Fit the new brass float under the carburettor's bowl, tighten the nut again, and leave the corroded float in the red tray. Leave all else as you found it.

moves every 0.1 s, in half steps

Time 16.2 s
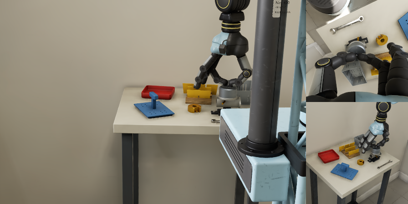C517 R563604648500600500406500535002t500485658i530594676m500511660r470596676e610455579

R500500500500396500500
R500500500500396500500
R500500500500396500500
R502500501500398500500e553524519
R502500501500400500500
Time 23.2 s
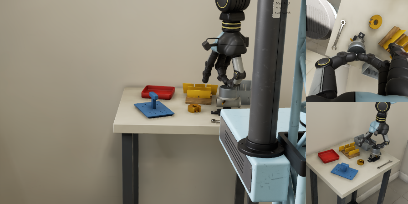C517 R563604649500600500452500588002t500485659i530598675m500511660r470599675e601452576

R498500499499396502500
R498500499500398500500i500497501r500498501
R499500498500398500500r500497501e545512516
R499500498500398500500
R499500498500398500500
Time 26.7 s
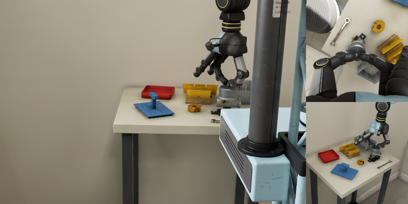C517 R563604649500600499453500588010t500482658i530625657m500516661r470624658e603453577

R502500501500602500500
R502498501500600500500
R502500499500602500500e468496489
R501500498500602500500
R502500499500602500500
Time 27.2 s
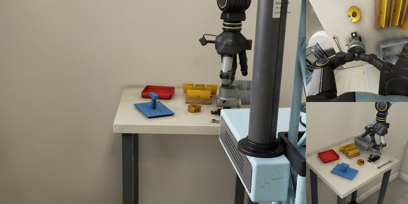C517 R563604649499600500542501591010t500482658i530625657m500516661r470625657e594451574

R501500498501602498500
R501500498501600498500
R501500498500598500500
R500500500500598500500
R501500498500598500500
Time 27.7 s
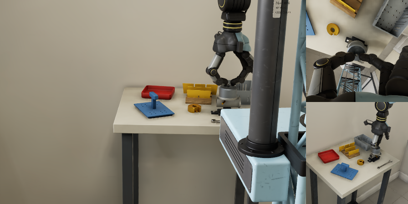C517 R563603648500600500597500522010t500482658i530625657m500516661r470625657e584451571

R499500498500598500500e471500494
R501500498500598500500
R502500499498598499500
R500502500498596499500
R498500499501584498500
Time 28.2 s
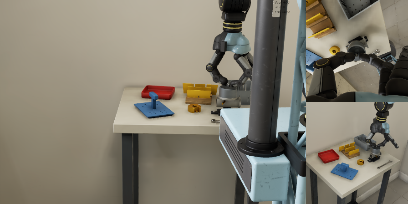C517 R563604648499600499579500439010t500482658i530625657m500516661r470625657e575451569

R500500500501550498500
hold
R502500501500502500500
hold
Rt500502500m500497499
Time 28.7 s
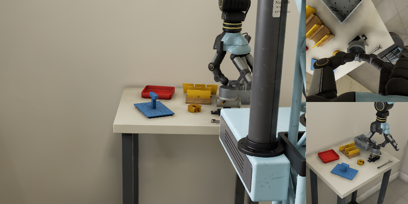C517 R563604648500600500569500428010t500482658i530625657m500516661r470625657e572451568

R500498500500498500500t500505500m500494499
R500498500500496500500
R500500500500494500500t500504500m500495500
R501500498500490500500t500499499m500499500
R501500498500482500500t500501498i500499501m500497498r500499501
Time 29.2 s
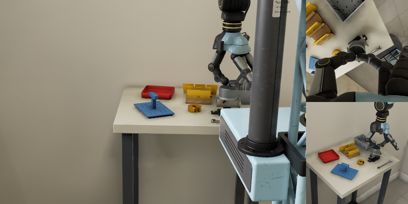C517 R563603648500600500574500432003t500485658i530625657m500511660r470625657e573451568

R500500500500468500500t500503497i500496503m500495496r500494505
R501500502500440500500t500505497i500492507m500493496r500493506
R501498502500414500500i500493506r500492506
R501498502500402500500i500492506r500492506
R499498502500402500500i500492506r500492506
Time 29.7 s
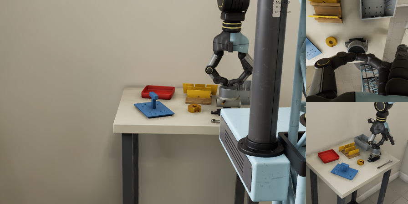C517 R563603648500600500600499492003t500485658i530615665m500511660r470614665e578451570

R499498502499402502500t500505498i500492506m500492496r500492505e542500512
R499498502499402502500i500492505r500492505
R499500502499402502500i500494504r500492505
R499500502500402500500i500497502m500492495r500492505
R499500502500402500500i500496502r500492505
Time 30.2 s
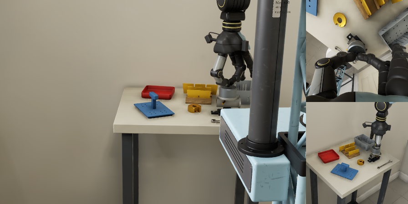C517 R563603648500600499569500573003t500485658i530606671m500511660r470602673e588451572

R499500502500400500500i500497501r500493504
R498500501499398502500
R498500501499398502500i500496502r500498501e544506512
R498500501500398500500i500494503
R498500499500398500500
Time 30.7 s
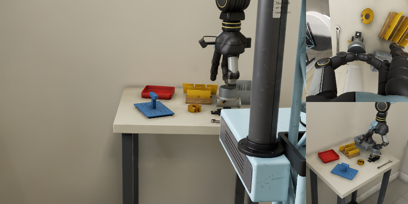C517 R563603649501600500483500599003t500485658i530599675m500511660r470597676e597452575

R498500499500398500500
R498500499499398502500i500497501r500499500
R498500499499398502500
R498500499500398500500e548512515
R498500499500396500500i500499500r500498500
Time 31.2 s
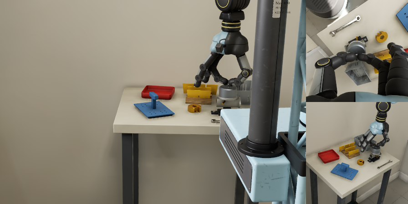C517 R563603648500600500411500546002t500485658i530595676m500510660r470596676e608454578

R501500498500396500500
R501500498500398500500
R501500498500398500500
R501500498498398499500
R501500498500398500500
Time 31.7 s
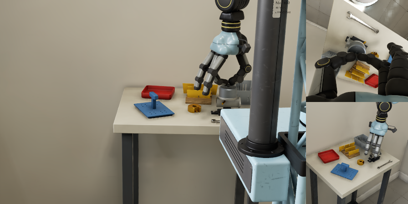C517 R562603648500600500411500455002t500485658i530594676m500511660r470594676e620458582

R501500498500398500500e557528520
R502500501500398500500
R502500501498400499500
R502498501500420500500
R500500500499458502500
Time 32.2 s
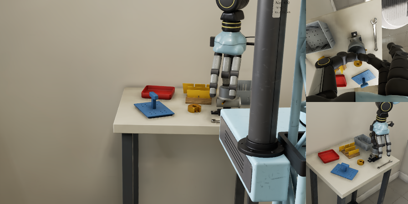C517 R563603648500600500472500404002t500485658i530594676m500511660r470594676e633465587

R500500500
hold
hold
R500500500500504500500t500502499m500495497
R500500500500508500500t500501500m500499500
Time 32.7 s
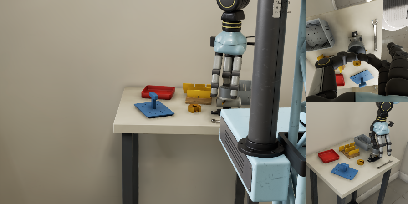C517 R563603648500600500472500404003t500485658i530594676m500511660r470594676e634466587

R500500500500516500500t500499500m500501500
R500500500500530500500
R500500500500560500500t500498500m500502500
R498500499500586500500t500498500m500502500
R498500499498600499500t500497500i500509496m500504500r500509496
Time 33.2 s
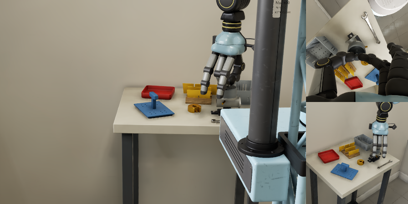C517 R563603648500600500429500430006t500483659i530595676m500513661r470594676e627462584

R498498501500602500500i500519490r500519490
R499498502500604500500t500499499i500520489
R500498500500604500500i500517488r500516489e456482486
R501500502500602500500i500512491r500513490
R501500502500602500500i500508493r500511492
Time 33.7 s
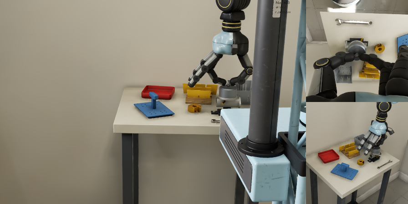C517 R563603648500600500401500516011t500482658i530621660m500516661r470619661e615456580

R500498500500602500500i500505495m500500499
R500500500498602499500i500502498r500503498
R502500501498602499500i500503497
R502500501500602500500i500503497
R500500500501602498500i500505496
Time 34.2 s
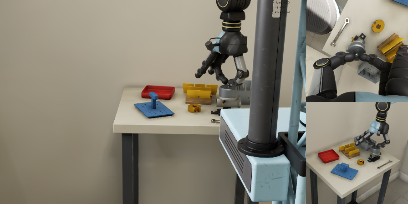C517 R563603648500600499454500589010t500482658i530620662m500516660r470624657e603453577

R500500500501602498500r500500499
R499500502500602500500i500505496
R502498501500602500500i500504496r500501499e470494490
R502498499500602500500i500502498
R502500499500600500500
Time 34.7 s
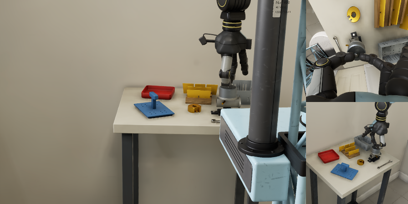C517 R563603649500600499544501590010t500482658i530625657m500516660r470625656e593451574

R501500498500598500500
R501500498501598498500
R502500499501598498500
R501500498500598500500
R501500498500598500500
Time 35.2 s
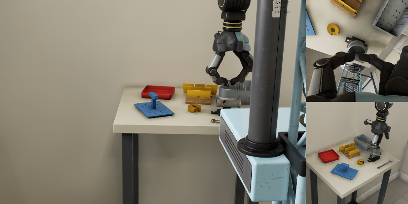C517 R563603648499600500598501522010t500482658i530625657m500516660r470625657e584450571

R501500498500596500500
R499500498501596498500e471502492
R500500500501598498500
R500502500500598500500
R498500499500586500500
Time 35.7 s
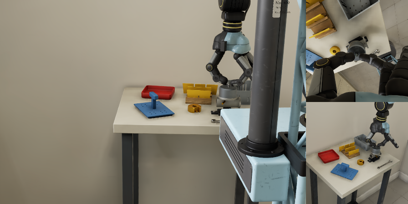C517 R563603648500600500579500439010t500482658i530625657m500516660r470625657e576451568

R501500498500550500500
hold
hold
hold
Rt500502500m500498500
R500500500500498500500t500505500m500495500
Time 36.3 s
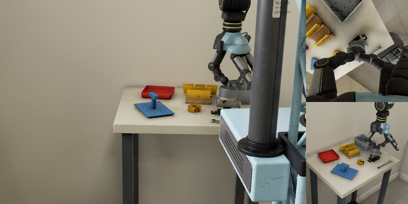C517 R563603648500600500570500429009t500483658i530625657m500515660r470625657e573451568

R500500500500496500500
R500500500500492500500t500504500m500495500
R500500500498484499500t500499500m500495500
R500500500500472500500t500500499m500499499
R500502500500442500500t500502498i500497503m500497498r500497503
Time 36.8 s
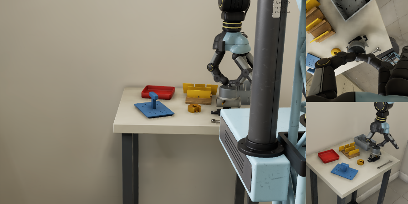C517 R563603648500600500581500441003t500485658i530625657m500511660r470625657e574451568

R499500502500416500500t500504497i500493506m500494496r500493506
R501500502500402500500t500505497i500493506m500493495r500493506
R501500502500400500500i500492506m500492496r500492506
R499498502500400500500t500505498i500492506r500492506
R499498502499400502500i500492506r500492506
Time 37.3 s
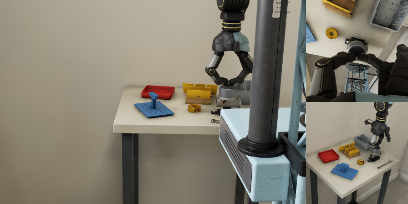C517 R563603648501600500597500526003t500485658i530614666m500511660r470614666e582451571

R499498502499400502500i500492505r500492505
R499500502499402502500i500492505m500492495r500492505
R499500502500402500500i500492505r500492505e541502511
R499500502500400500500i500492505r500492505
R499500502500400500500
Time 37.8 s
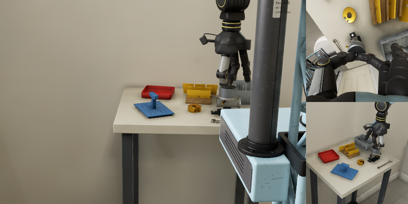C517 R563603649500600499539500592003t500485658i530602673m500511660r470602673e592451573

R499500502499400502500
R499500502499400502500
R499500502500400500500
R498500501500402500500
R498500501500402500500
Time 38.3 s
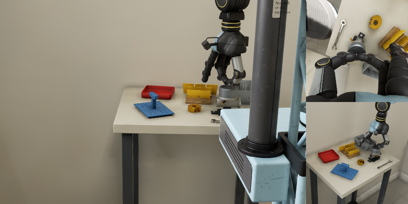C517 R563603649500600500452501588003t500485658i530600675m500511660r470600675e601452576

R498500501499400502500e546510515
R498500499499400502500
R500500500500400500500
R500500500500400500500
R500500500500400500500
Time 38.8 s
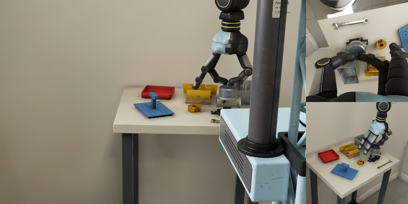C517 R562603648500600500401500516003t500485659i530600675m500510660r470600675e611455579

R500500500500402500500e551520518
R500500500500402500500
R500500500499400502500
R500500500498400499500
R500498500500400500500
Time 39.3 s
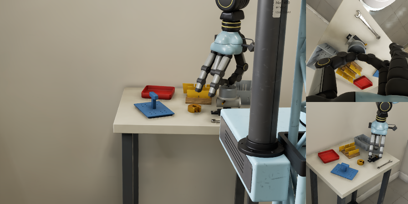C517 R562603648500600500426500432003t500485659i530600675m500511660r470600675e624460584

R500498500500400500500
R502498499500400500500
R502498499500400500500
R502498501500400500500e555538519
R502498501500414500500
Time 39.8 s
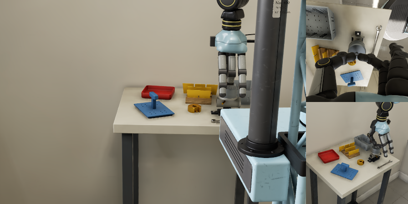C517 R563602648500600500508500400003t500485658i530600675m500511660r470600675e637468588

R502500501498450499500
R500500500500482500500i500499500m500493497
R498500499500498500500i500500499
R501500498t500503499i500499500
Rt500504498i500497501m500495498
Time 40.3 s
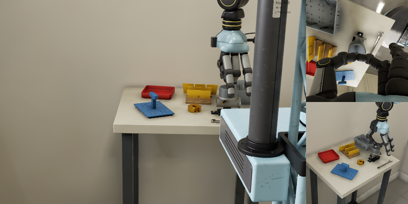C517 R563602648500600500522500402000t500488657i530599674m500507658r470600675e641471589

Ri500496502
Rt500502499i500505497m500499500r500506496
R500500500t500500501i500516491m500502501r500513492
Rt500498501i500517490m500504502r500519487
Rt500494500i500516489m500507501r500515489
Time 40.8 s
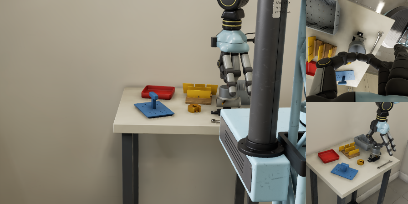C517 R563602648500600500522500402000t500487658i530611667m500510659r470614665e641471589

Rt500491500i500514490m500509501r500512491
Rt500491500i500511492m500510500r500507494
Ri500506495r500505496
Rt500497500i500502498
hold
hold
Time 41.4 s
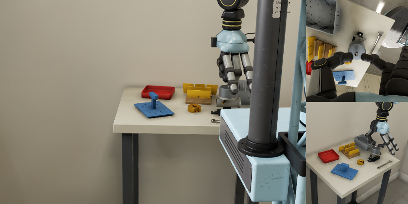C517 R563602648500600500522500402020t500477658i530624657m500521660r470625657e641471589

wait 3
R500496500
R500494500
R500490500
R500488500
hold
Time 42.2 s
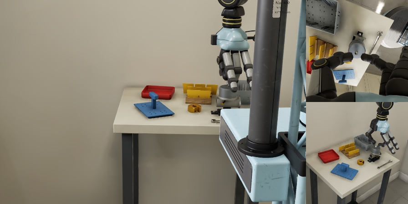C517 R563600648500600500522500402020t500477658i530624657m500521660r470625657e641470588

hold
hold
hold
hold
R500496500500512494500t500503500m500497500
R499492502499526489500i500499501m500498500
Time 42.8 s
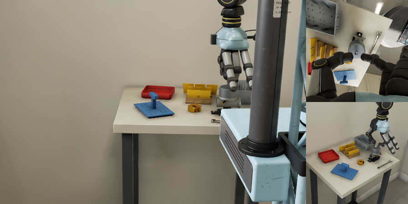C517 R563600648502600499516499401018t500478658i530624657m500520660r470625657e639469588

R495492503496540484500t500504499i500495504m500495498r500497503
R496494505491550479500t500501500i500501500m500499500r500500499
R496496507488556476500i500501500m500498500r500499500
R496496507487558478500i500503497m500500501r500502498
R498498506485558479500i500499500m500498500r500501500
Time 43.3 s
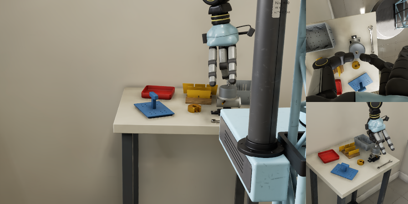C517 R562598649517598486469492405013t500480658i530623658m500517660r470624657e625468593

R500500506482556481500i500500499m500501500r500501499e466532541
R500504508480556482500i500503497
R502504509479556486500i500503497
R500504508478556490500
R500504508477554492500
